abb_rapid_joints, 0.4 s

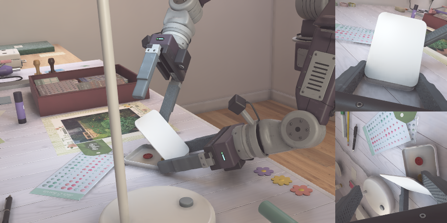R joints -6 50 81 68 24 -1, 656 -24 116, 55 44 -71, -55 -45 -70, 110. L joints 4 75 82 116 58 21, 629 23 17, 60 -73 -34, -77 -64 0, 89. Torso joints 576. Camera 929 702 358, -37 -88 -31, -91 41 -5
T_ROB_R: MoveAbsJ [-6.1,50.1,80.5,68.1,24.1,-1.0], vmax, fine, tool0;
T_ROB_R: g_MoveTo 110.0;
T_ROB_L: MoveAbsJ [3.5,74.8,82.5,116.4,58.2,21.4], vmax, fine, tool0;
T_ROB_L: g_MoveTo 88.7;
Set_torso [576.5];

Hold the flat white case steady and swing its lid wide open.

T_ROB_R: MoveAbsJ [-11.2,43.6,88.4,72.5,20.2,-1.7], vmax, fine, tool0;
T_ROB_L: MoveAbsJ [3.5,75.0,82.3,115.6,57.9,21.8], vmax, fine, tool0;
T_ROB_L: g_MoveTo 86.1;
